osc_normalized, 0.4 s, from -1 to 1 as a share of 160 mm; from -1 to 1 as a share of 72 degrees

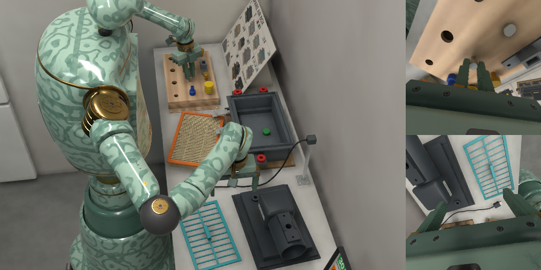R 390 -309 219, 1 0 -100, -100 -5 -1, 110. L 301 392 73, 10 -14 -99, 84 54 0, 16. Base. Camera 245 -1229 1397, 4 70 -72, 100 -7 -1

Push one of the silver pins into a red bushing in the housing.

[0.000, 0.000, 0.000, 0.000, 0.000, 0.000, -1.00, 0.080, -0.166, 0.286, 0.001, -0.001, -0.007, 1.00, 0.000, 0.000, 0.000]
